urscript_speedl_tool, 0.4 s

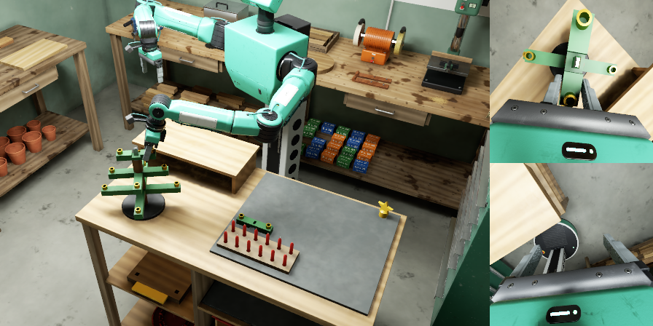R -382 1003 1869, 0 100 0, -68 0 73, 110. L -334 1058 1372, -32 95 -3, -11 0 99, 35. Base. Camera 1319, 1 62 78, 100 -2 0

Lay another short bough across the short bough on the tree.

speedl(in_tool([0.000, 0.000, 0.000, 0.00, 0.00, 0.00]), a=5) # right
rq_move(0) # right
speedl(in_tool([0.001, 0.000, -0.015, 0.00, 0.00, 0.00]), a=5) # left
rq_move(134) # left
set_base([0.000, 0.000, 0.000])
